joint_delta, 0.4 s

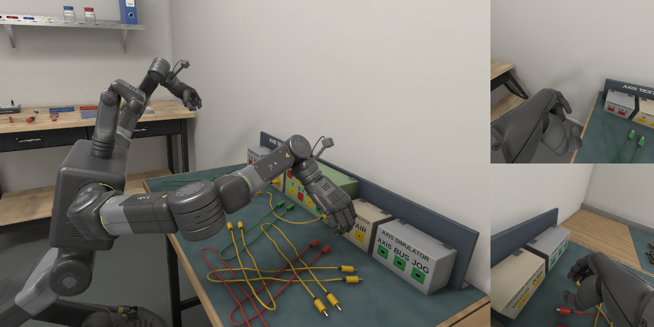R joints 130 45 -102 76 63 -89 109, 693 -389 109, 38 9 -92, 26 -97 1, 25, tips 15 27 124, 21 66 125, 4 67 125, -12 68 122, -28 69 109. L joints 161 63 -88 114 90 -112 108, 439 309 273, 39 -27 -88, -57 -82 0, 13, tips 17 -27 106, 17 -67 108, 6 -44 74, -10 -40 66, -21 -39 59. Torso joints 120. Base. Camera 231 -990 531, 29 89 -35, 95 -30 2

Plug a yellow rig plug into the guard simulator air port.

R563464392452572394658500t500500500i500500500m500499500r500500500l500500500 L501500497501500502500499t500500499i500500500m500500500r500500500l500500500 B500500500
